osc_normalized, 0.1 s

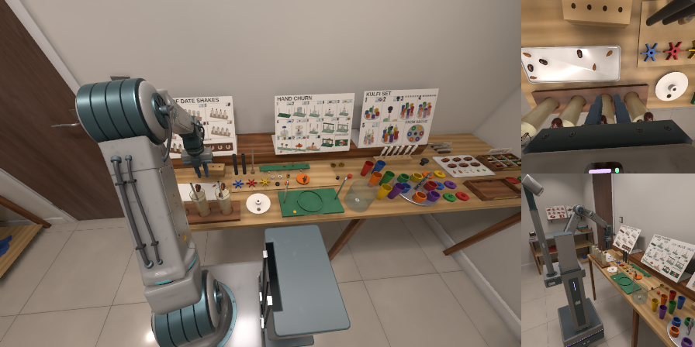R 119 -479 172, -1 8 -100, -100 -3 1, 21. Base. Head -95 47. Camera -83 70 736, -6 -69 -73, -100 8 0

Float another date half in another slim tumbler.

[0.090, -0.085, -0.134, 0.000, 0.000, 0.000, 0.62, 0.000, 0.000, 0.000, 0.000, 0.000]
